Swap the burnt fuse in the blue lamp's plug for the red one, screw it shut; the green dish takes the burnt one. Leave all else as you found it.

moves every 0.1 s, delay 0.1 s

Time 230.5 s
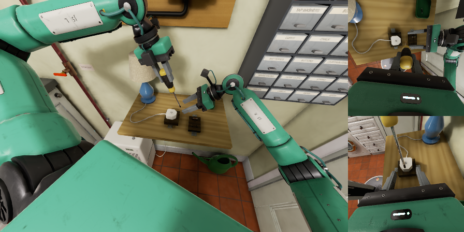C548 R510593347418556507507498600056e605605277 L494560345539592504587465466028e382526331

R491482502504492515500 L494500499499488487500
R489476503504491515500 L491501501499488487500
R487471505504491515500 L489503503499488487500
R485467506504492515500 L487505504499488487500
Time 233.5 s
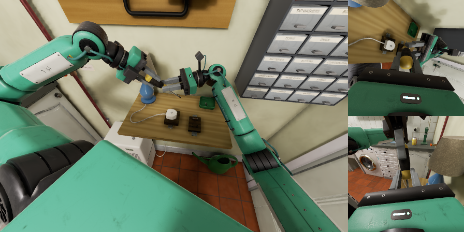C548 R488569351402514486484483597026e579607287 L484564349567571522573431500028e363557314

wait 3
L500498498500500500528
R500499498501500500500
R500498498
hold
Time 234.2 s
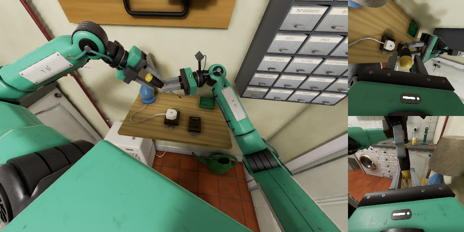C548 R488570351402514487484483597026e580607287 L484564349567571522573431500056e363557314

R502500499 L498497498
R505504501 L495494497
R508509503499501498500 L489487495
R511514506499503495500 L481478492
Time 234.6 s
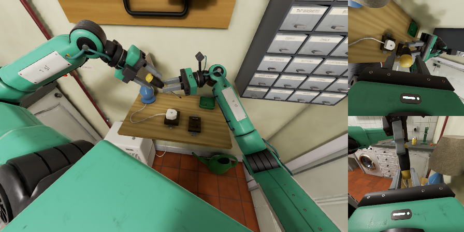C548 R489570352402514487484483597026e580607286 L483563348567571522573431500056e363558314

R512519509499504491500 L476472490
R511522512498505488500 L474472489
R509523514497507486500 L478476491
R508523515497508484500 L486484494
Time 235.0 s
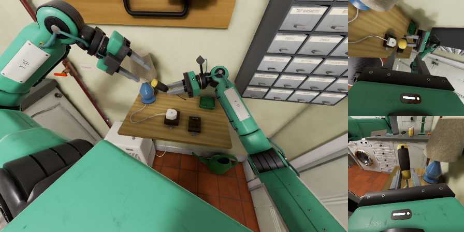C548 R494580357404528493489488599026e586604287 L471551345567571522572431500056e361564310

R509523515497508484500 L493490496
R509522515497508484500
R509521514496508484500
R508521514496508484500
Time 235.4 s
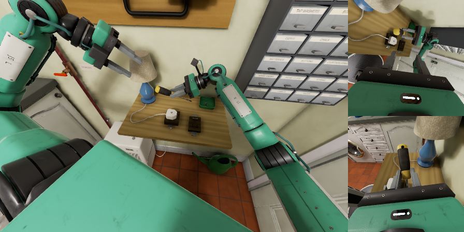C548 R497589363412548501497494600026e589598288 L469548344567571522573431500056e361564310

R508522514497508484500 L500499498
R508522513497507484500
R508523512498506486500
R505524509498505489500
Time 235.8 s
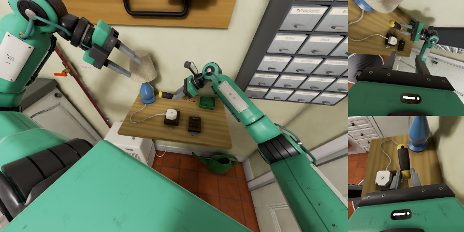C548 R501601371429570507509500600026e588589292 L468548344567571522573431500056e361564310

R502525506499504492500e491502503
R499524502
R498521500500501498500
R499514500
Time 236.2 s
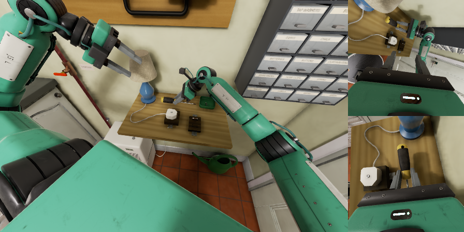C548 R501612373436576509514500599026e586591292 L469548344567571522573431500056e361564310

R499509499
R499504498
R500501498
hold
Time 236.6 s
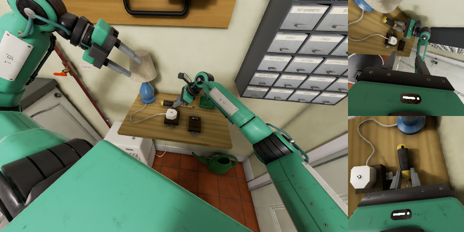C548 R500616374437577509514500599026e586592292 L469548344567571522573431500056e361564310

hold
R501499499500500500520
hold
hold
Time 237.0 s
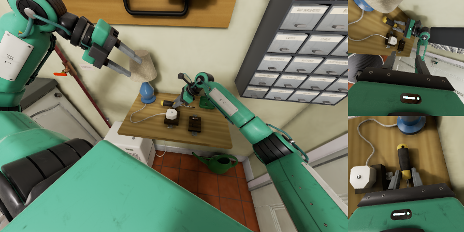C548 R501616374437577509514500599042e586592292 L469548344567571522573431500056e361564310

hold
R500498498
R501495498
R502491498
R504484497
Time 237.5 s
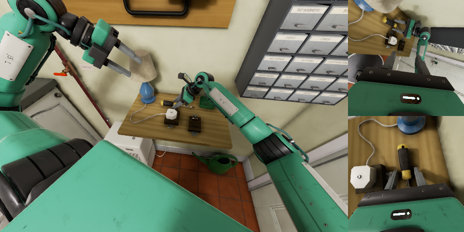C548 R501615373437577509514500599046e586592292 L469548344567571522573431500056e361564310

R506478495
R508470490
R508464485
R507464482
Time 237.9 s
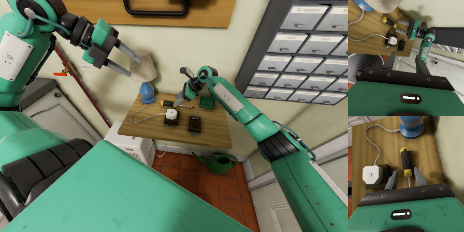C548 R503604371437577509514500599046e591587292 L469548344567571522573431500056e361564310

R506469482
R504478485
R502486491
R501492495
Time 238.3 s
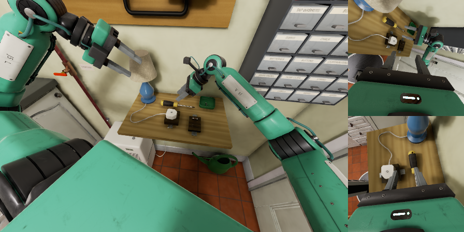C548 R505594365437577509514500599046e595584292 L468548344567571522573431500056e361564310

hold
hold
hold
hold
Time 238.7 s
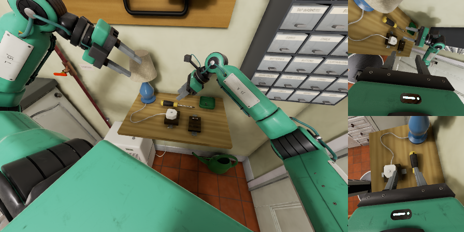C548 R506592364437577509514500599046e596583292 L468548344567571522573431500056e361564310

hold
hold
hold
hold
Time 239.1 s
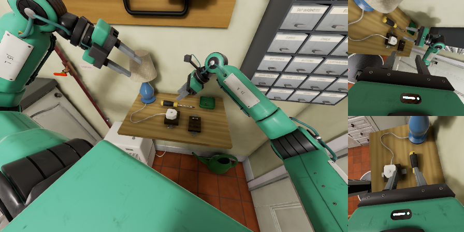C548 R506592364437577509514500599046e595583292 L468548344567571522573431500056e361564310

hold
hold
hold
hold
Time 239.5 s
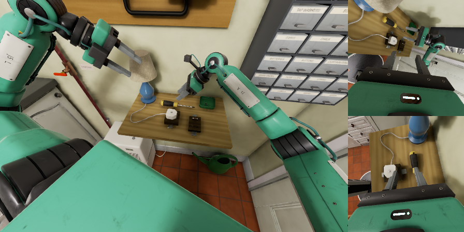C548 R506592364437577509514500599046e595583292 L468548344567571522573431500056e361564310

done
